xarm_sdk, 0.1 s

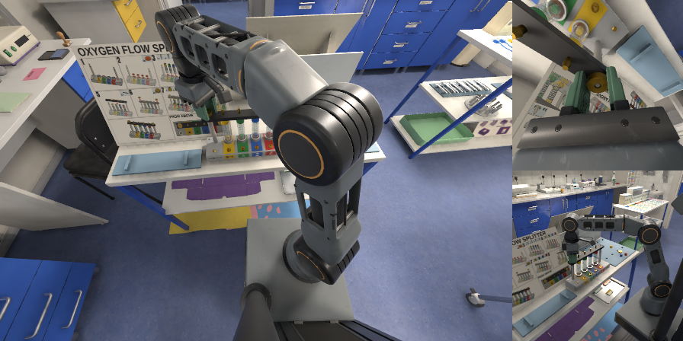R 410 303 164, 1 0 -100, -84 54 0, 26. Base. Camera 8 165 495, 52 -1 -86, -1 -100 0
arm.set_servo_cartesian([409.6, 302.6, 164.0, -179.7, 0.1, -122.5])
arm.set_gripper_position(239)
base.move(0.0, 0.0, 0.0)

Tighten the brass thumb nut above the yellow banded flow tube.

arm.set_servo_cartesian([409.6, 302.6, 163.9, -180.0, 0.5, -124.3])
arm.set_gripper_position(374)
base.move(0.2, 0.0, 0.0)
